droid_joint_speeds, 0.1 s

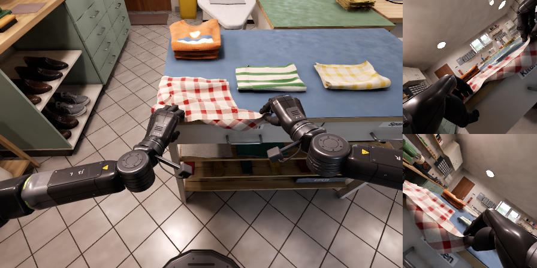R joints 77 65 -97 125 -20 -46 100, 534 -194 891, 65 18 -74, 72 19 67, 0, tips 16 39 125, 22 51 126, 3 48 126, -13 47 122, -28 49 109. L joints 55 43 -79 123 -23 -62 84, 516 70 855, 65 -18 -74, -71 20 -68, 40, tips 15 -21 124, 21 -75 126, 4 -75 126, -12 -73 122, -28 -75 109. Torso joints 227. Base. Head 0 46. Camera 123 -1 1308, 62 0 -79, 0 -100 0

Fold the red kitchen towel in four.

[0.00, 0.00, 0.00, 0.00, 0.00, 0.00, 0.00, 1.00, 0.000, 0.000, 0.000, 0.000, 0.000, 0.000, 0.000, 0.000, 0.000, 0.000, 0.000, 0.000, 0.000, 0.000, 0.000, 0.00, -0.02, 0.00, 0.00, 0.01, -0.01, -0.01, 0.63, 0.000, 0.000, 0.000, 0.000, -0.025, -0.009, -0.001, -0.022, -0.005, 0.000, 0.027, 0.000, -0.001, 0.025, 0.000, 0.000, 0.000, 0.000, 0.00, 0.00, 0.00]
